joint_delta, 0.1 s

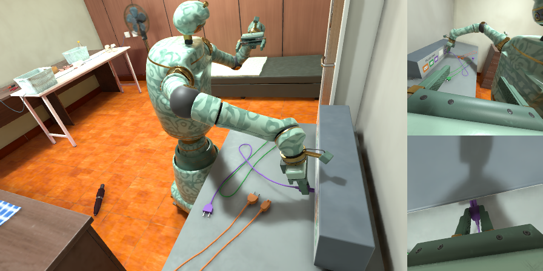R joints -42 117 28 81 123 -58 30, 558 -532 871, 27 -3 -96, -16 -99 -1, 20. L joints 47 44 -6 128 -80 89 -57, 367 129 1120, -14 -97 -19, -99 15 0, 110. Torso joints 238. Base. Camera 456 -1057 1465, -28 77 -57, 96 21 -18

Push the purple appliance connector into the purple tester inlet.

R489510506485511497491481 B500500500
